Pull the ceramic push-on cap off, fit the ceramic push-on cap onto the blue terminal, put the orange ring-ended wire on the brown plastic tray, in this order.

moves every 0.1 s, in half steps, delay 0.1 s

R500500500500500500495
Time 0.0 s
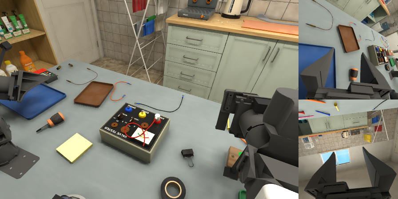C540 R562581330528534590404511526075 L404581379576547545565451442075

R483494505492500502500
R456484512483498505490
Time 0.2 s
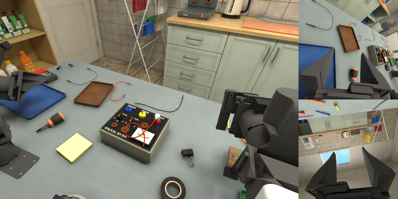C540 R562581330527536589404510525070 L404581379576547545565451442075

R422472519471496509500
R397470520464496512494
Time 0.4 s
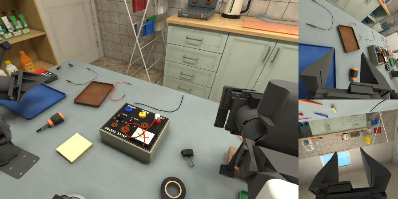C540 R556579332525543587403510523063 L404581379576547545565451442075

R384474518458496513500
R380480517456498514493
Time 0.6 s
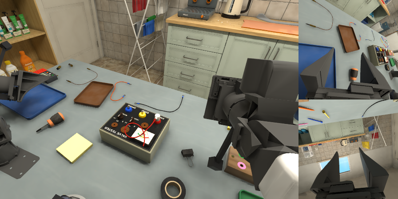C540 R546577333521554581402509519057 L404581379576547545565451442075

R378486518455498516500
R374496521457498516493
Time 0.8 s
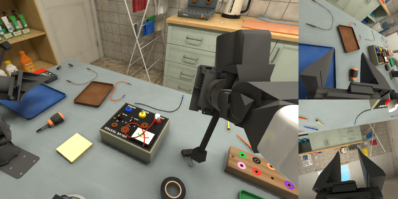C540 R536576334517566573402507517050 L404581379576547545565451442075

R373506522457498516500
R373516522456498514497
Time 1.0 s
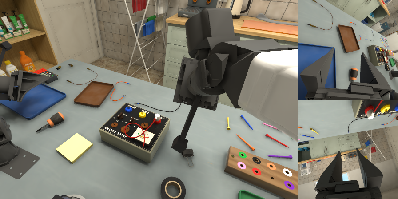C540 R525575336512576564401504515043 L404581379576547545565451442075

R388520519462498512500
R406522515468496510500
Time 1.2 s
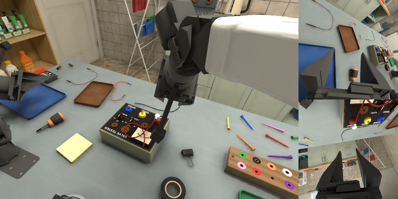C540 R515577337509584554401502514040 L404581379576547545565451442075

R436516510479498507500
R465510509
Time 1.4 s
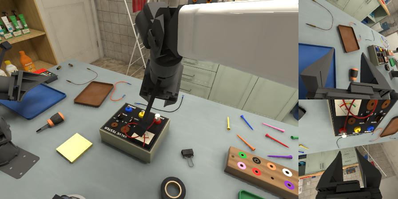C540 R509578338507588547401501513040 L404581379576547545565451442075

R483504507497500503500
hold
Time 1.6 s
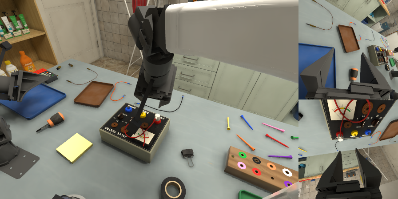C540 R508579339507588546401501513040 L404581379576547545565451442075

hold
R499506504496496499500
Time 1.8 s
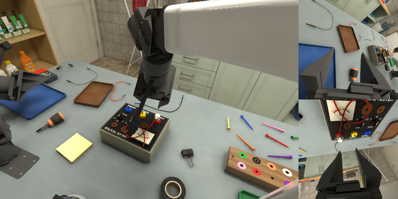C540 R508579339507589546401501513040 L404581379576547545565451442075

R511520509490494495496
R523536512484492488500
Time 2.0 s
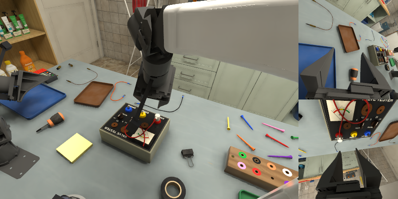C540 R508580339507589544401502511036 L404581379576547545565451442075

R533546511481490485500
R528548510482492489500
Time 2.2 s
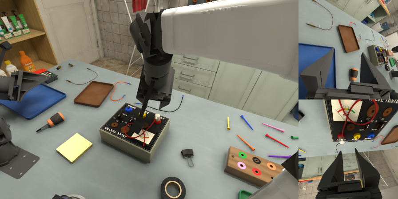C540 R511584340510591539401508509036 L404581379576547545565451442075

R517546507490494495500
R509542508
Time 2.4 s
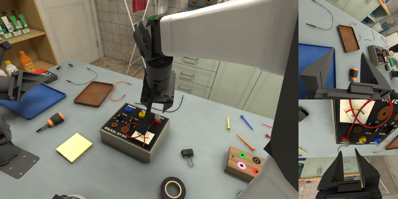C540 R513588341512593536401510506036 L404581379576547545565451442075

R506540505498498501497
R504530505498500501497
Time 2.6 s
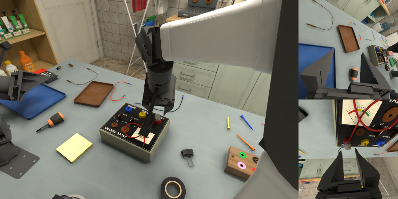C540 R513591341511593536401510506033 L404581379576547545565451442075

hold
hold
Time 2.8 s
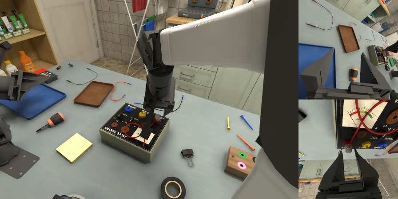C540 R513592342512593536401510506033 L404581379576547545565451442075

R502506499500500500495
hold
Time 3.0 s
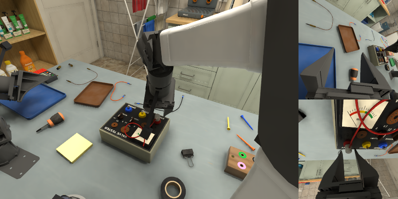C540 R513593342512593536401510506028 L404581379576547545565451442075

hold
R502502499500500500472
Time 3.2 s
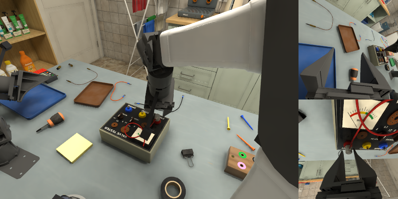C540 R513593342512593536401510506028 L404581379576547545565451442075

hold
hold
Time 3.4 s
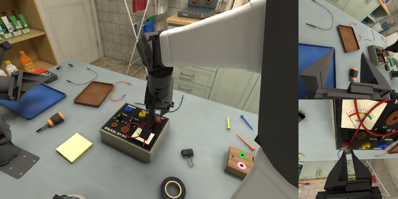C540 R513593342511593536401509506016 L404581379576547545565451442075

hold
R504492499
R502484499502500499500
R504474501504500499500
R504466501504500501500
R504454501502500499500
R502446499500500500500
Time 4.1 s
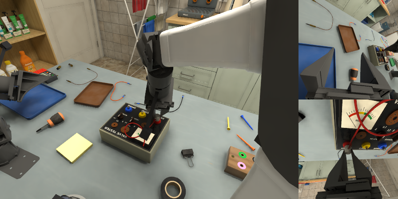C540 R513592342511593536401509506016 L404581379576547545565451442075

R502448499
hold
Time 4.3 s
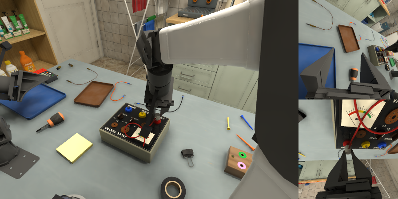C540 R513590342511593534401510506016 L404581379576547545565451442075

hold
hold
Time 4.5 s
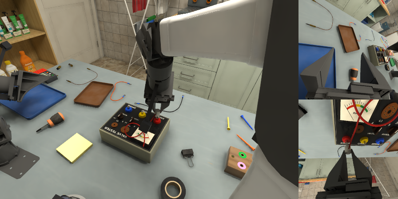C540 R513587342511593535401510506016 L404581379576547545565451442075

R503486497
hold
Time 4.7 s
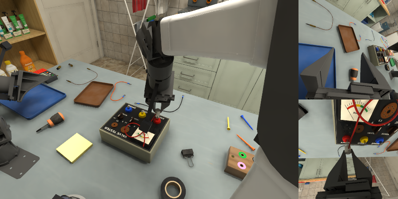C540 R513587342511593535401510506016 L404581379576547545565451442075

R490490503
R468492512
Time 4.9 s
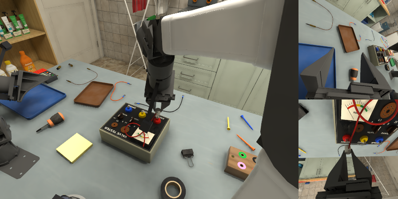C540 R513586342511593535401509506015 L404581379576547545565451442075

R445492526
R422498537
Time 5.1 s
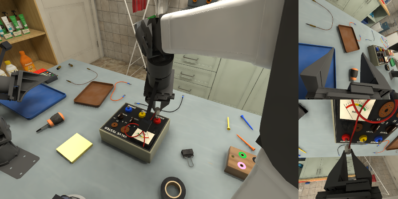C540 R510585343511593536401509506015 L404581379576547545565451442075

R413504542
R410506541
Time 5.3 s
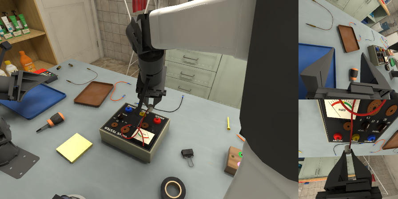C540 R503585346511593536401509506015 L404581379576547545565451442075

R420510538
R433514534
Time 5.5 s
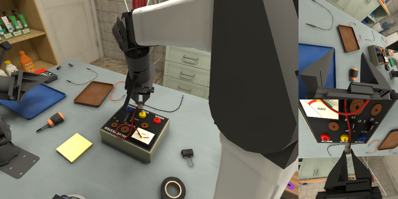C540 R494586351511593536401509506015 L404581379576547545565451442075

R452518528
R472518517
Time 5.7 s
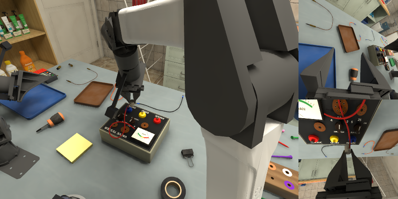C540 R490587353511593536401509506015 L404581379576547545565451442075

R488516508
R495512506
